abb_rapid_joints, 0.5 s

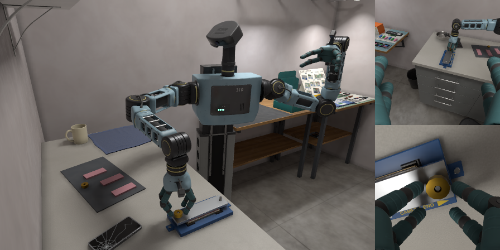R joints 90 50 -96 77 -89 84 -65, 553 -319 922, 0 0 -100, 3 -100 0, 31, tips 19 -23 131, 19 24 131, -19 23 131, -19 -23 131. L joints 22 64 56 121 -50 96 -88, 290 300 1330, 55 -78 -30, -81 -58 4, 112, tips 19 66 131, 19 -66 131, -19 -66 131, -19 66 131. Torso joints 691. Base. Camera 1184 -394 1440, -92 16 -35, 17 98 -1
T_ROB_R: MoveAbsJ [89.6,50.1,-95.7,76.7,-89.0,84.0,-65.3], vmax, fine, tool0;
T_ROB_R: g_MoveTo 30.9;
T_ROB_R: Set_thumb [19.0,-23.3,130.9];
T_ROB_R: Set_index [18.6,23.8,130.9];
T_ROB_R: Set_middle [-18.6,23.2,131.1];
T_ROB_R: Set_ring [-18.6,-23.0,131.0];
T_ROB_L: MoveAbsJ [22.2,64.2,55.6,121.0,-50.0,95.6,-88.5], vmax, fine, tool0;
T_ROB_L: g_MoveTo 111.7;
T_ROB_L: Set_thumb [18.6,66.1,131.0];
T_ROB_L: Set_index [18.6,-66.2,131.0];
T_ROB_L: Set_middle [-18.6,-66.2,131.0];
T_ROB_L: Set_ring [-18.6,66.2,131.0];
Set_torso [690.9];
Set_base [0.0,0.0,0.0];

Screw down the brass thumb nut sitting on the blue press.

T_ROB_R: MoveAbsJ [90.1,48.3,-96.7,70.2,-87.8,83.7,-144.1], vmax, fine, tool0;
T_ROB_R: g_MoveTo 31.0;
T_ROB_R: Set_index [18.6,23.1,131.6];
T_ROB_R: Set_middle [-18.6,23.4,131.2];
T_ROB_R: Set_ring [-18.6,-23.2,131.1];
T_ROB_L: MoveAbsJ [22.2,64.3,55.5,121.0,-50.0,95.6,-88.4], vmax, fine, tool0;
Set_base [-0.1,0.0,0.0];
